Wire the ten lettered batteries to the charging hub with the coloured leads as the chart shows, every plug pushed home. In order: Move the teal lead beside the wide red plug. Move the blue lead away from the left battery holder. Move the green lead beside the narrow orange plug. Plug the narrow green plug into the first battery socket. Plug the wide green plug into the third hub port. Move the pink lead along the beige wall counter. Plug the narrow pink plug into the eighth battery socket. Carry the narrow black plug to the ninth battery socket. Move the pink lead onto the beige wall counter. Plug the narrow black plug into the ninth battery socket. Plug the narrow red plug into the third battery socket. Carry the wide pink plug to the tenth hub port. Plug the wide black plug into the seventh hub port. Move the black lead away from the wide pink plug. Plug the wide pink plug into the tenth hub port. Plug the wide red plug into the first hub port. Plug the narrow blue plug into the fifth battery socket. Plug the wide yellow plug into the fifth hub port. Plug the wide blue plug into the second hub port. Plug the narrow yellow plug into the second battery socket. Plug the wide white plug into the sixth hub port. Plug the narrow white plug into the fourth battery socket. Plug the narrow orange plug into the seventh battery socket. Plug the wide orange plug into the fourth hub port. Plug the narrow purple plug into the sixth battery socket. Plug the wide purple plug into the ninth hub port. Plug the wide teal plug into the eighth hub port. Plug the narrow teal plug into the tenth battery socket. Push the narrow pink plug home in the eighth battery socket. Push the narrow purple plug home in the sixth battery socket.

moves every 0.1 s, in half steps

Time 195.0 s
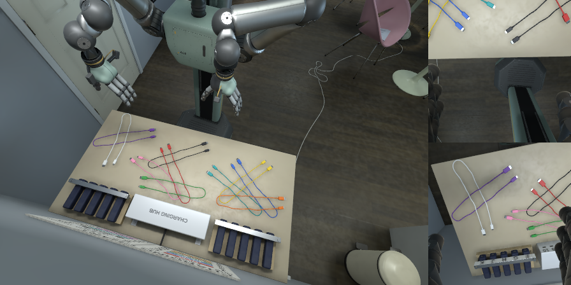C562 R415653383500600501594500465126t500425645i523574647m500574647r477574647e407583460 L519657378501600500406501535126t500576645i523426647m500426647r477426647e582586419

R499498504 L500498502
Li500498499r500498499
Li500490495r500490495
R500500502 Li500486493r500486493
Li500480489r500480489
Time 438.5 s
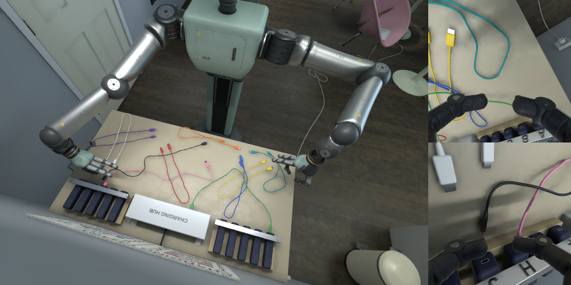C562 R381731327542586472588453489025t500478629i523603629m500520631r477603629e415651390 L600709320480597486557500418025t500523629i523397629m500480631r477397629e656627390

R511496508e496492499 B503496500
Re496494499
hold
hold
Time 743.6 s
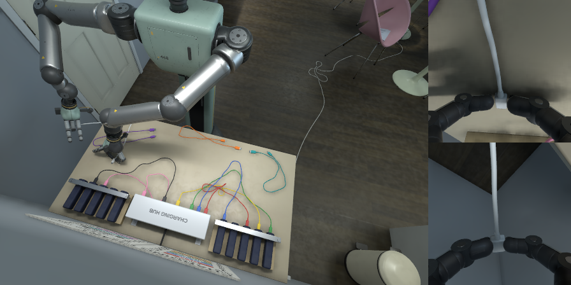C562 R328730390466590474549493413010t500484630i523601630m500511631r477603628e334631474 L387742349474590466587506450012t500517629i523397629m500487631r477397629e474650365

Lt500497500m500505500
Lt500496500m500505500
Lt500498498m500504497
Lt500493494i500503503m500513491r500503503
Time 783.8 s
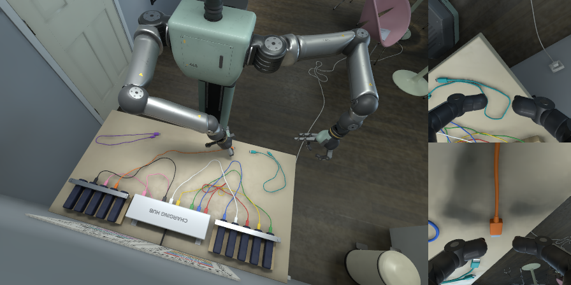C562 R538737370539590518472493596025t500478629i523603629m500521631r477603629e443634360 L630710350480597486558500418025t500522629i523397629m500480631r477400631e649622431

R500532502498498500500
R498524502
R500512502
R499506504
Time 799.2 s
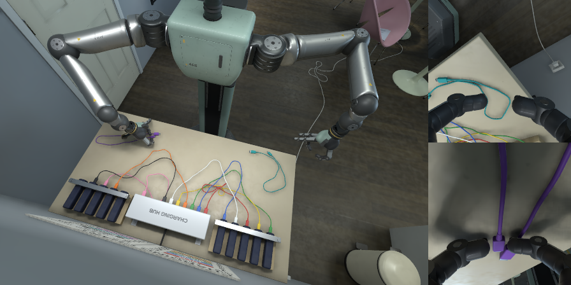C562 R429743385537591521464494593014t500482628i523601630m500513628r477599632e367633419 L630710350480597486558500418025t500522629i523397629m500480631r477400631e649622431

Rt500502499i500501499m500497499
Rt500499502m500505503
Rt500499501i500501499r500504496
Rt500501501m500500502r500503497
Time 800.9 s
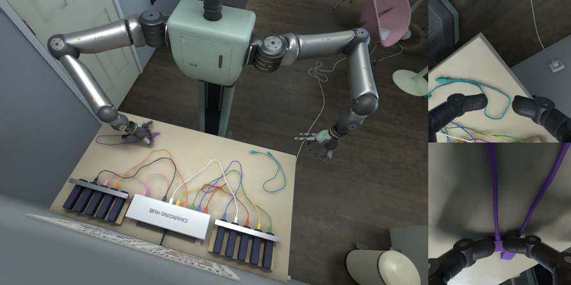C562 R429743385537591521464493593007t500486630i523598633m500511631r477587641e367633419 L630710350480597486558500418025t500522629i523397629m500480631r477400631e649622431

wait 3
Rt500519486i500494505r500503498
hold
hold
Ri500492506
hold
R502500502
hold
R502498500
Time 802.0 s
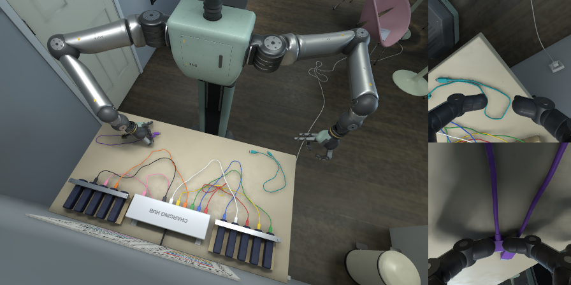C562 R429743385536591522464493593007t500486630i523597634m500511631r477585643e367633418 L630710350480597486558500418025t500522629i523397629m500480631r477400631e649622431

R502496500
hold
R500498502i500493505
hold
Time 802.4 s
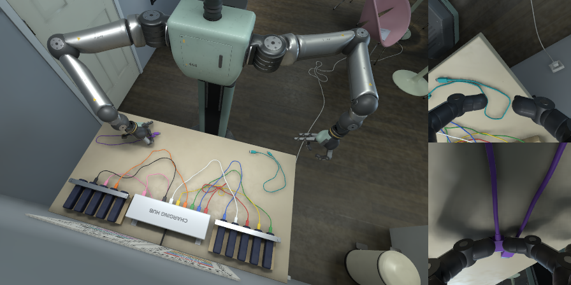C562 R429742385536591521464493593007t500486630i523595636m500511631r477585643e367632419 L630710350480597486558500418025t500522629i523397629m500480631r477400631e649622431

hold
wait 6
Ri500510491r500507495
Ri500514487
Ri500515486
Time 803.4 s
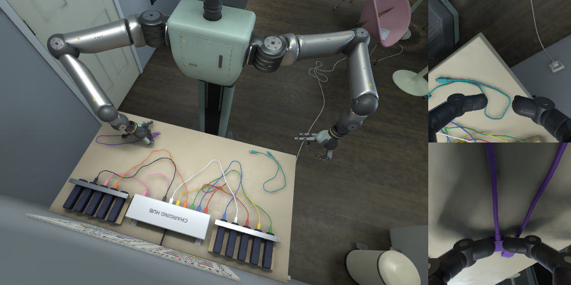C562 R429742385537591521464493593007t500486630i523603629m500511631r477587642e367632419 L630710350480597486558500418025t500522629i523397629m500480631r477400631e649622431

Ri500505495r500507495
Ri500498502
Rr500507495
Ri500495505r500507495
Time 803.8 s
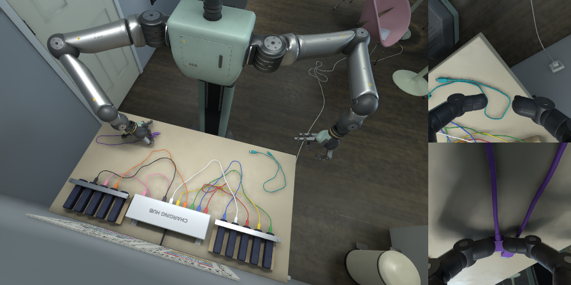C562 R429742385537591521464494593007t500486630i523604628m500511631r477590640e367632419 L630710350480597486558500418025t500522629i523397629m500480631r477400631e649622431

hold
hold
R484496498
R471492493
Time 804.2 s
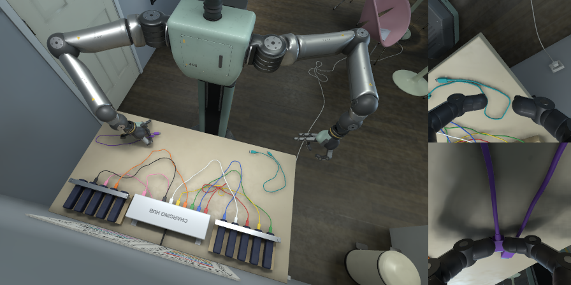C562 R427742385537591521464494593007t500486630i523601631m500511631r477593637e367632420 L630710350480597486558500418025t500522629i523397629m500480631r477400631e649622431

R463478492
R463464492
R478454497
R494452501
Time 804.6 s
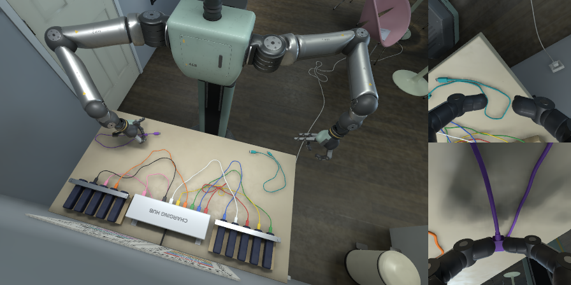C562 R421734383537591520464494593007t500486630i523601631m500511631r477593637e365629424 L630710350480597486558500418025t500522629i523397629m500480631r477400631e649622431

R498458502
R500470502
R500484502e498486500
Re501490496
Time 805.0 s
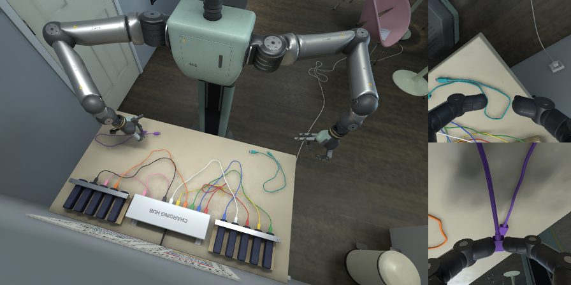C562 R421728383537591520464494593007t500486630i523601631m500511631r477593637e365626426 L630710350480597486558500418025t500522629i523397629m500480631r477400631e649622431

hold
hold
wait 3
R502500500
hold
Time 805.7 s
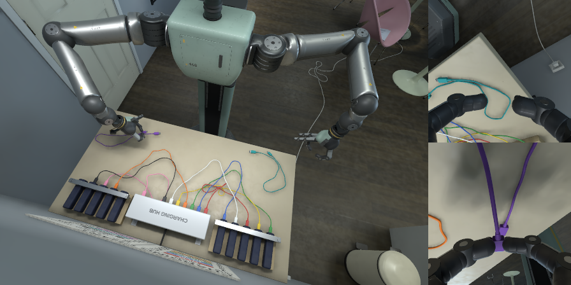C562 R421729383537591521464494593007t500486630i523601631m500511631r477593637e365625426 L630710350480597486558500418025t500522629i523397629m500480631r477400631e649622431

R500498502
hold
hold
R513514492498516500500
R523526479498534500500
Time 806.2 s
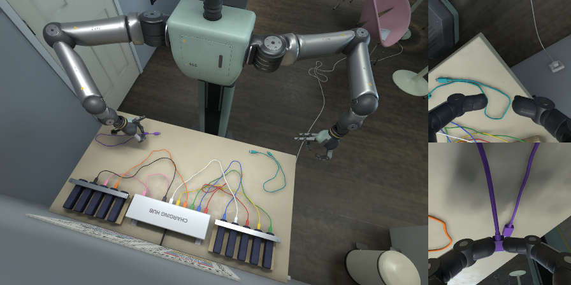C562 R424731381538591517472494596007t500486630i523601631m500511631r477593637e365626426 L630710350480597486558500418025t500522629i523397629m500480631r477400631e649622431

R512512472500552498500
R493488465500564498500
R484474461498568500500
R480470458498570500500
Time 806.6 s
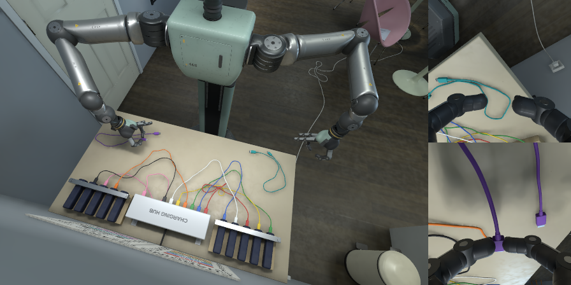C562 R422728373542591497519494598007t500486630i523601631m500511631r477593637e363629434 L630710350480597486558500418025t500522629i523397629m500480631r477400631e649622431

R482472459500568500500
R487474455500568500500
R490476448498570500500e496494514
R493478442498570500500
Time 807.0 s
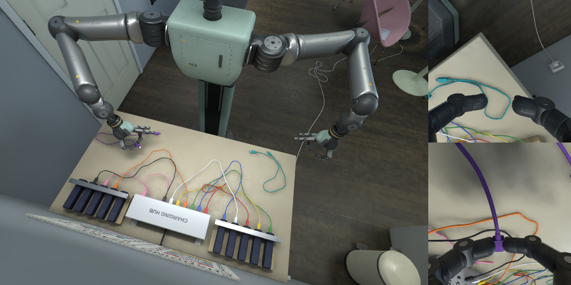C562 R419723361535591476565494575007t500486630i523601631m500511631r477593637e363629440 L630710350480597486558500418025t500522629i523397629m500480631r477400631e649622431

R497478439498570500500
R498480435498570498500
R499484427500566498500
R501488417500566500500
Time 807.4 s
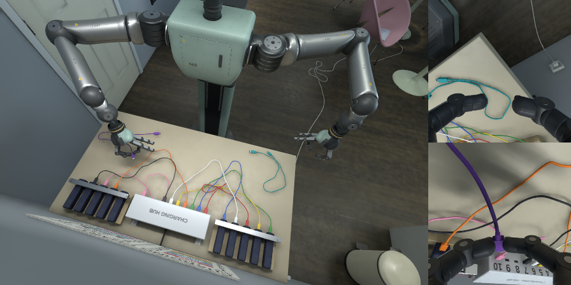C562 R418719345519591462594494533007t500486630i523601631m500511631r477593637e364628432 L630710350480597486558500418025t500522629i523397629m500480631r477400631e649622431

R502494411500560502500e525492405
R501498413498552500500e529492405 Le500498498
R499510429498536500500
R493526450502524502500
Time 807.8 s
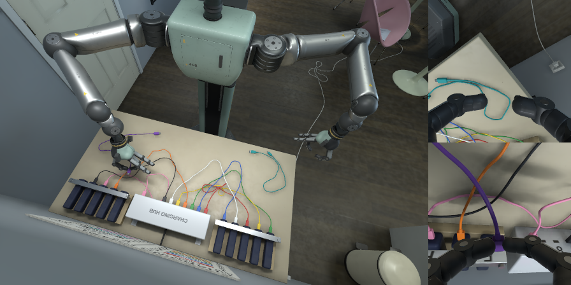C562 R418721327505591458600494500007t500486630i523601631m500511631r477593637e369627414 L630710349480597486558500418025t500522629i523397629m500480631r477400631e649622431

R492542450502528502500
R492560448502534502500
R494558461502526500500
R495542481502514500500
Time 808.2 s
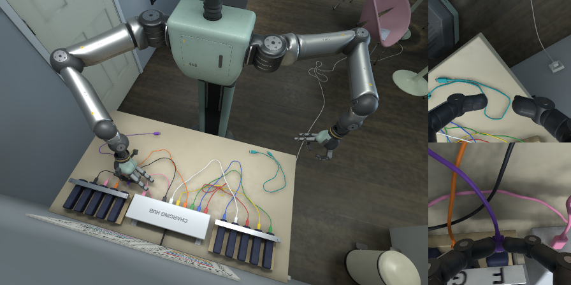C562 R416733318496592460598495480007t500486630i523601631m500511631r477593637e376633400 L630710349480597486558500418025t500522629i523397629m500480631r477400631e649621431

R496520497
hold
hold
hold
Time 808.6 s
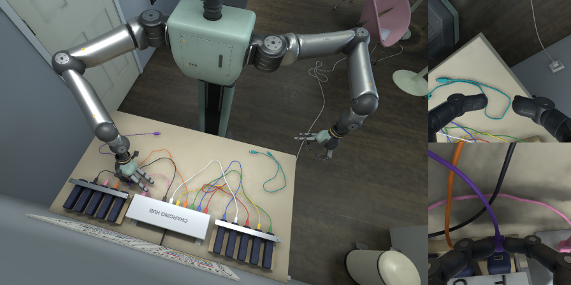C562 R416734318496592460598495479007t500486630i523601631m500511631r477593637e377634399 L630710350480597486558500418025t500522629i523397629m500480631r477400631e649621431

R495500493502502502500
R492498487504504503500
R494498485502504502500e513490480
R496498487e510496485
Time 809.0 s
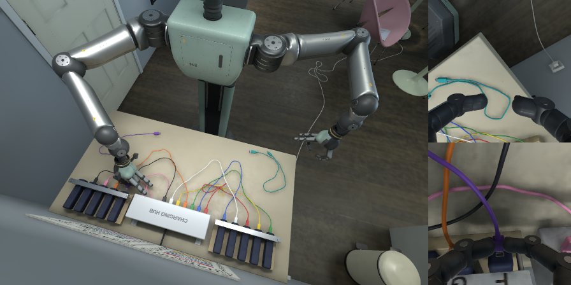C562 R415734315493592462597497476007t500486630i523601631m500511631r477593637e379633396 L630710349480597486558500418025t500522629i523397629m500480631r477400631e649621431

R495498491e507500491
R495498493
R499498494
Ri500501499r500506495
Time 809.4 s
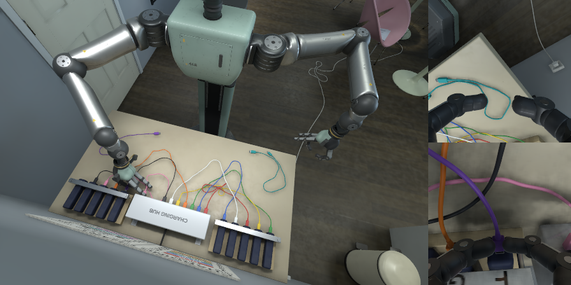C562 R415734313493592462597497477007t500486630i523601631m500511631r477594637e380633395 L630710350480597486558500418025t500522629i523397629m500480631r477400631e649621431

R498498498
R494498497500500500500r500506495
R493496495500496500500r500506495
R493496491500494500500r500506495
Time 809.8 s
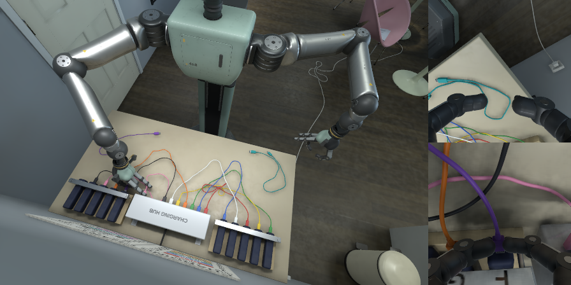C562 R414734313494592462598498479007t500486630i523602630m500511631r477597634e380633395 L630710350480597486558500418025t500522629i523397629m500480631r477400631e649621431

R494496485r500506495
R495496481r500506495
R493496481
R493494481
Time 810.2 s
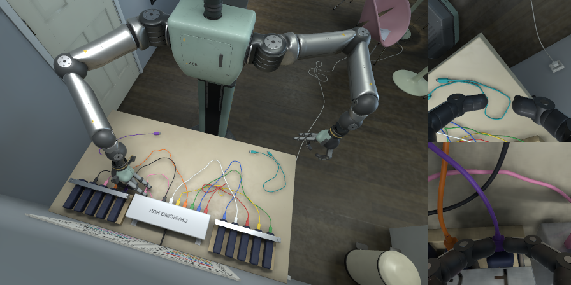C562 R414734311495593463598498481007t500486630i523602630m500511631r477602629e381633394 L630710350480597486558500418025t500522629i523397629m500480631r477400631e649621431

Rr500505494
hold
R495496491
R497496493r500506494
hold
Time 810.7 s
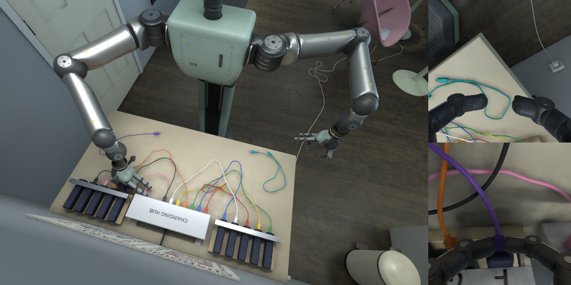C562 R414734311494592462598498480007t500486630i523602630m500511631r477604628e381634394 L630710350480597486558500418025t500522629i523397629m500480631r477400631e649621431

hold
Rr500498501
Rr500496504
R497496493t500515490m500477484r500497503
R497496495t500505497m500491496r500501499
